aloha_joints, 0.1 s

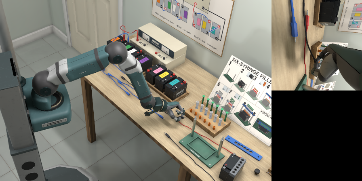R joints 10 62 99 -42 -63, 713 -142 826, 46 -63 -63, 82 57 3, 0, tips 18 35 105, 19 55 108, 7 45 63. Torso joints 677. Base. Camera -10 -1233 2226, 28 67 -68, 93 -37 2
[0.182, 1.074, 1.722, -0.726, -1.093, 0.00, 0.018, 0.035, 0.105, 0.019, 0.055, 0.108, 0.007, 0.045, 0.063, 0.677, 0.000, 0.000, 0.000]

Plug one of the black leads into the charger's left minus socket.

[0.182, 1.062, 1.730, -0.721, -1.094, 0.00, 0.019, 0.042, 0.102, 0.021, 0.046, 0.103, 0.007, 0.045, 0.062, 0.677, 0.000, 0.000, 0.000]
